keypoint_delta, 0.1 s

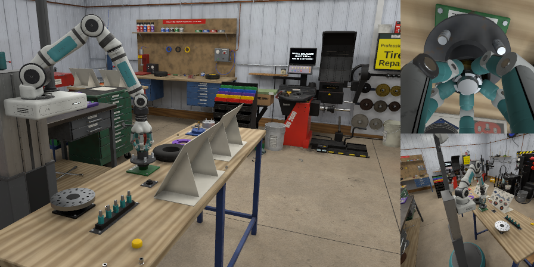R -295 547 1665, 0 100 0, 91 0 40, 28, tips 0 -21 147, 21 -8 146, 12 20 146, -13 17 147, -20 -6 146. Base. Camera 670, 0 27 96, 100 -1 0

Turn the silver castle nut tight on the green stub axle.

R501500500510500519489500482t500514493i483508490m491484490r512485490l516504491 B500500500
